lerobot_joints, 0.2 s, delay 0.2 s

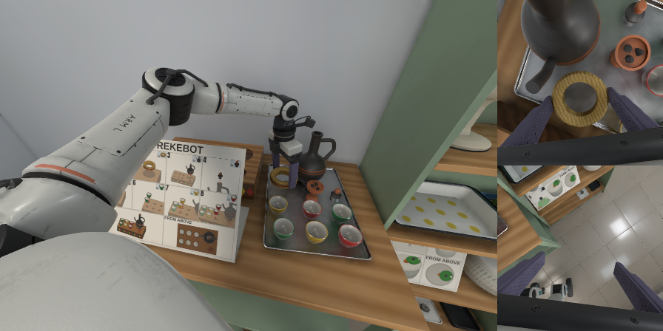R joints 144 68 -104 119 -68 106 -114, 366 -322 316, 25 -7 -97, -26 -97 0, 128. L joints 104 34 -122 63 112 -67 -4, 616 293 66, 12 -5 -99, -45 -89 -1, 99. Torso joints 394. Base. Head 40 37. Camera 137 56 498, 61 52 -60, 65 -76 0
{"right_j1.pos": 144.1, "right_j2.pos": 67.9, "right_j3.pos": -103.8, "right_j4.pos": 118.9, "right_j5.pos": -68.4, "right_j6.pos": 106.1, "right_j7.pos": -114.1, "right_grip.pos": 100, "left_j1.pos": 104.4, "left_j2.pos": 34.1, "left_j3.pos": -122.3, "left_j4.pos": 63.3, "left_j5.pos": 112.3, "left_j6.pos": -67.4, "left_j7.pos": -4.2, "left_grip.pos": 77, "t1.pos": 393.8, "forward.pos": 0.0, "left.pos": 0.0, "turn_left.pos": 0.0, "pan.pos": 40.2, "tilt.pos": 36.6}

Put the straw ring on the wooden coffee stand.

{"right_j1.pos": 144.1, "right_j2.pos": 67.9, "right_j3.pos": -103.9, "right_j4.pos": 119.0, "right_j5.pos": -68.4, "right_j6.pos": 106.1, "right_j7.pos": -114.0, "right_grip.pos": 100, "left_j1.pos": 113.0, "left_j2.pos": 40.8, "left_j3.pos": -123.0, "left_j4.pos": 66.0, "left_j5.pos": 113.2, "left_j6.pos": -74.5, "left_j7.pos": -2.8, "left_grip.pos": 69, "t1.pos": 394.5, "forward.pos": 0.0, "left.pos": 0.0, "turn_left.pos": 0.0, "pan.pos": 40.2, "tilt.pos": 36.6}
